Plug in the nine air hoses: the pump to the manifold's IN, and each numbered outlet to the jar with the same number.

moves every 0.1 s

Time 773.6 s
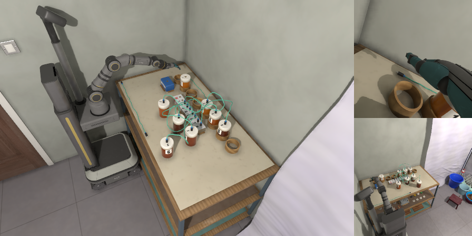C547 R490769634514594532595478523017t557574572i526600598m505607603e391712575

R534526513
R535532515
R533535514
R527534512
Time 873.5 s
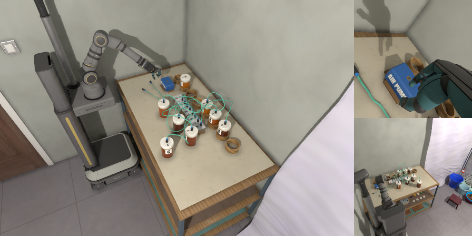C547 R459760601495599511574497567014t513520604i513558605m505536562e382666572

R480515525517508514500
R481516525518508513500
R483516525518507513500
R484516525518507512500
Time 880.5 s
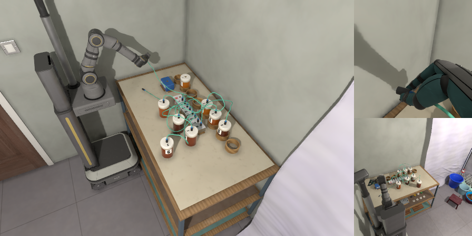C547 R435734630465569563570475567003t516526605i514546606m505538553e376661565

R487445504503488493500
R487445504504488493500
R487446504504489493500
R487446504505489493500
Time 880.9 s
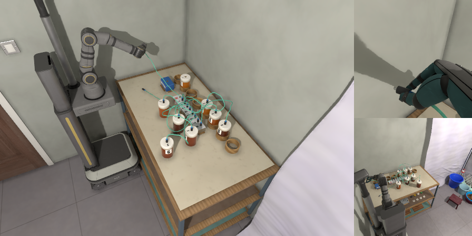C547 R430715631462570560558467575003t516526605i514546606m505538553e368658561

R487446504505489494500
R488445504505489494500
R488445504505489494500
R488446503505490494500
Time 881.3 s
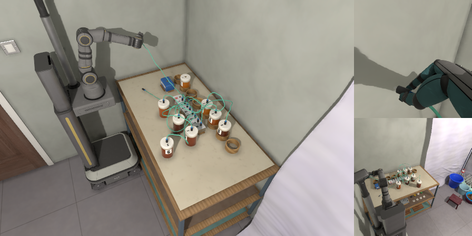C547 R425696633460570559545458579003t516526605i513546606m505538553e363657559

R488452503505491495500
R490458503505492496500
R491462503504493497500t500521492i504479491
R491464502504493497500t500519493i504481492
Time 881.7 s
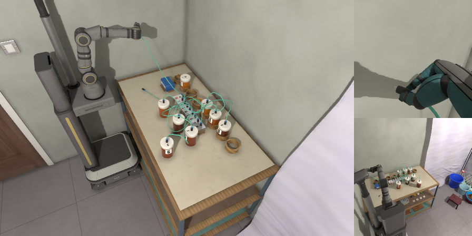C547 R421680634458569559534452581004t517526605i513546606m505538553e361656558

R491464502504494497500t499514496i502487496
R491464501504494497500i502488496
R491464502504494498500t499513496
R491464502504494498500
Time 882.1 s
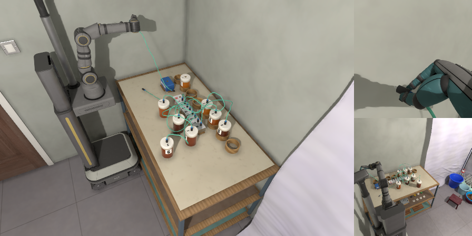C547 R418668634457568559526447581004t516526605i513547606m505538553e361656558

R491465502504494498500t499514495i502486495
R491466502504495497500t499513496i502487496
R491467501504495498500
R492469501503495498500
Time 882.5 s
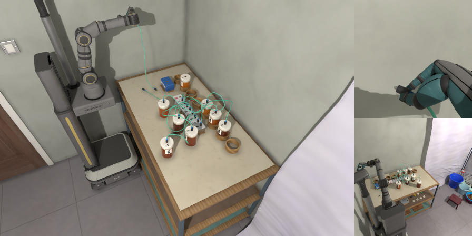C547 R414656635455567559519443580004t516526605i513547606m505538553e362657559

R493473501503495499500
R495478501502496499500
R496483501502497499500
R497486501502498499500
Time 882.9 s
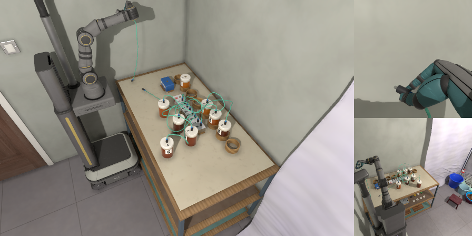C547 R412648635453566558514441579004t516526605i513547606m505538553e364657560

R498490501
R499493500
R499496500501499500500
hold
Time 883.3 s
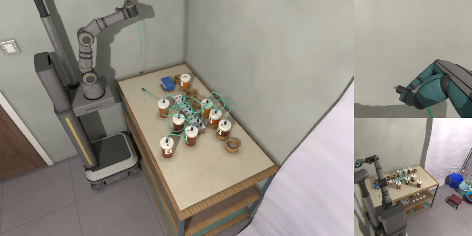C547 R411645636453566558513440579004t516526605i513547606m505538553e364657560

hold
hold
hold
hold
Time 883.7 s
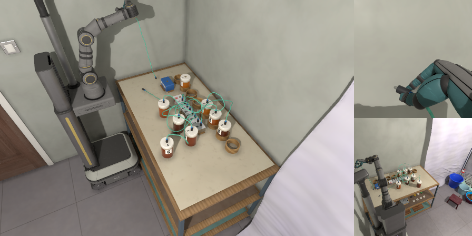C547 R411645636452566558513439579004t516526605i513547606m505538553e365657560

hold
hold
hold
hold
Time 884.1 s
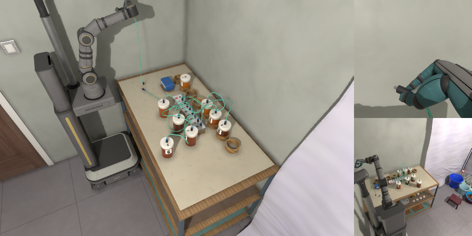C547 R411645636452566558513439578004t516526605i513547606m505538553e365657560

hold
hold
hold
hold
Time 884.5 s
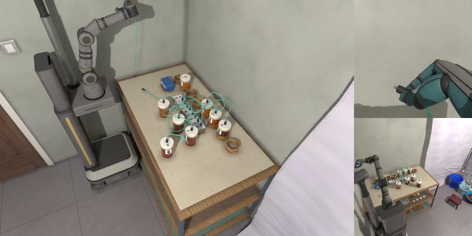C547 R411645636452566558513439578004t516526605i513547606m505538553e365657560

hold
hold
hold
hold
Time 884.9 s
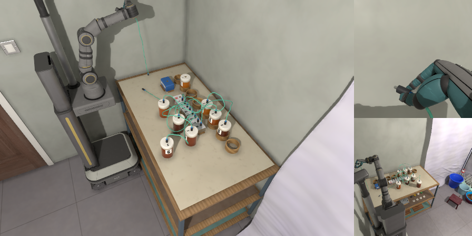C547 R411645636452566558513439579004t516526605i513547606m505538553e365657560

hold
hold
hold
hold
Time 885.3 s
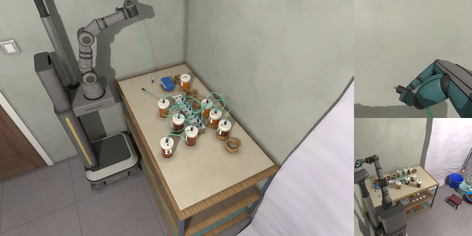C547 R411645636452566558513439579004t516526605i513547606m505538553e365657560

hold
Rt498514496
hold
hold
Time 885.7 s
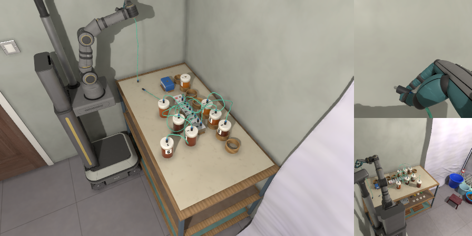C547 R411645636452566558513439578004t515526605i513547606m505538553e365657560

hold
hold
hold
hold
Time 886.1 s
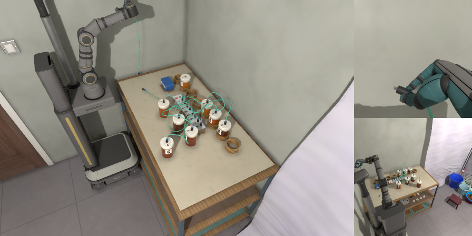C547 R411645636452566558513439579004t514526605i513547606m505538553e365657560

hold
hold
hold
hold
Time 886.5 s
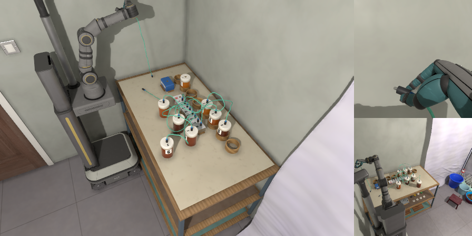C547 R411645636452566558513439579004t514526605i513547606m505538553e365657560

hold
hold
hold
Rt501514495
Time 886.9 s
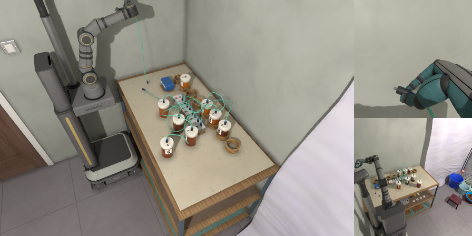C547 R411645636452566558513439579004t514526605i513547606m505538553e365657560

hold
hold
hold
hold
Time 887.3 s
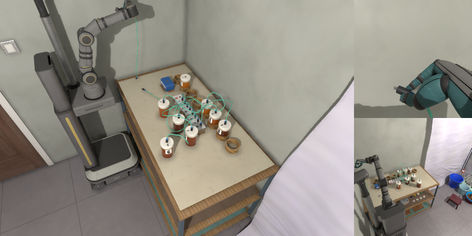C547 R411645636452566558513439578004t515526605i513547606m505538553e365657560

hold
hold
hold
hold
